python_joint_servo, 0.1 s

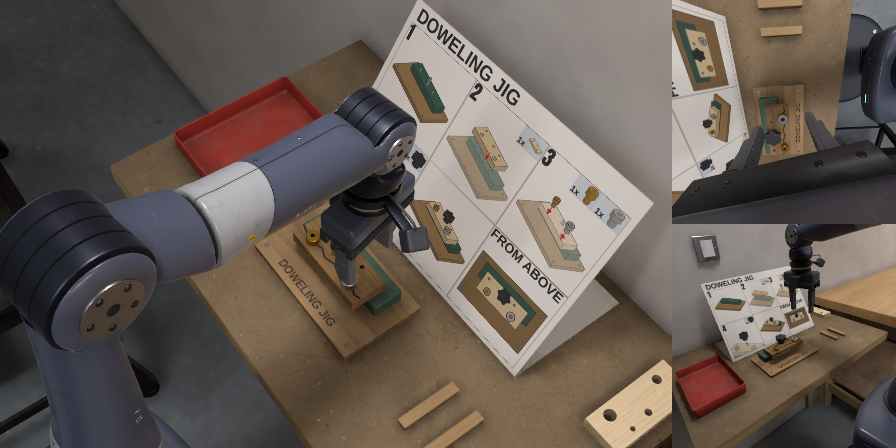R joints -1 15 87 0 78 85, 447 9 173, 0 1 -100, -99 -11 0, 60. Torso joints 403. Base. Camera 29 -389 1055, 39 42 -82, 73 -68 0
arm.servo_j([-0.019, 0.261, 1.526, 0.006, 1.357, 1.481])
arm.gripper.move(0.060)
torso.move(0.403)
base.move(0.000, 0.000, 0.000)

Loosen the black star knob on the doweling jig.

arm.servo_j([-0.100, 0.316, 1.484, 0.011, 1.334, 1.953])
